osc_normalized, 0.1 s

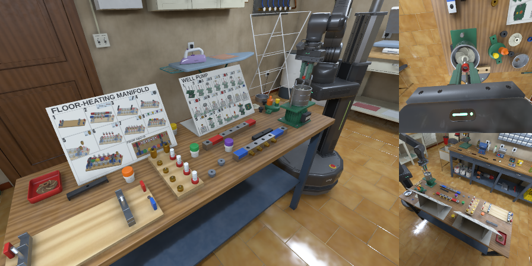R 442 282 1027, 0 0 -100, 39 -92 0, 18. Base. Camera 1131 1086 1297, -16 -84 -52, -98 21 -4

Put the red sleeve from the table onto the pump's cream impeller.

[0.001, -0.002, -0.010, 0.000, 0.000, 0.000, 1.00, 0.000, 0.000, 0.000]
